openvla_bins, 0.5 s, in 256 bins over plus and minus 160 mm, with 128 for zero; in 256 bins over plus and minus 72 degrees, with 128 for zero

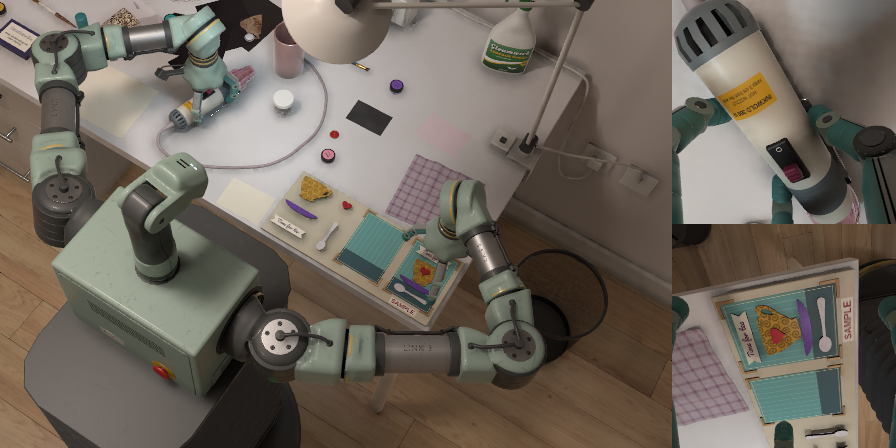R 200 74 1760, -8 47 88, -95 22 -21, 142, tips 0 -82 147, 71 41 147, -71 41 147. L -285 -273 1990, -8 47 88, -69 -66 29, 68, tips 0 29 152, 40 -25 147, -41 -26 147. Base. Camera 1678, 8 -47 -88

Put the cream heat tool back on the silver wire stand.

128 128 128 128 128 128 255 128 128 128 128 128 128 128 128 128 131 118 106 128 128 128 137 128 148 132 129 116 129 127 116 129 128 128 128
